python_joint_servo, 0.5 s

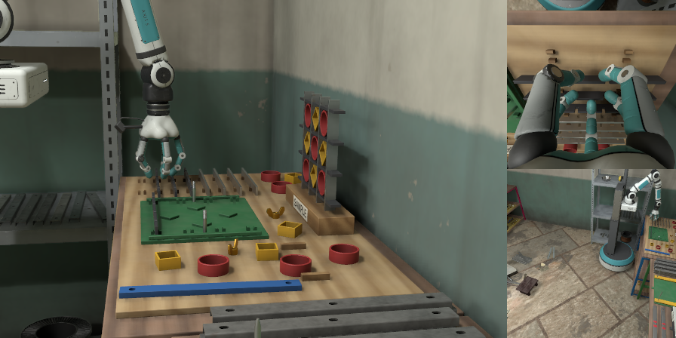R joints -20 40 124 -1 16 -15, 442 142 56, 0 0 -100, 81 59 0, 48, tips 0 -32 147, 31 -10 147, 18 26 146, -18 25 147, -30 -10 147. Torso joints 791. Base. Camera 400 -1490 414, 17 96 -21, 98 -17 1
arm.servo_j([-0.356, 0.691, 2.165, -0.014, 0.285, -0.264])
arm.gripper.move(0.048)
arm.move_thumb(0.000, -0.032, 0.147)
arm.move_index(0.031, -0.010, 0.147)
arm.move_middle(0.018, 0.026, 0.146)
arm.move_ring(-0.018, 0.025, 0.147)
arm.move_little(-0.030, -0.010, 0.147)
torso.move(0.791)
base.move(0.000, 0.000, 0.000)

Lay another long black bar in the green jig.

arm.servo_j([-0.346, 0.715, 2.158, -0.011, 0.269, -0.272])
arm.gripper.move(0.037)
arm.move_thumb(0.000, -0.025, 0.147)
arm.move_index(0.023, -0.008, 0.147)
arm.move_middle(0.014, 0.021, 0.146)
arm.move_ring(-0.014, 0.020, 0.147)
arm.move_little(-0.024, -0.007, 0.147)
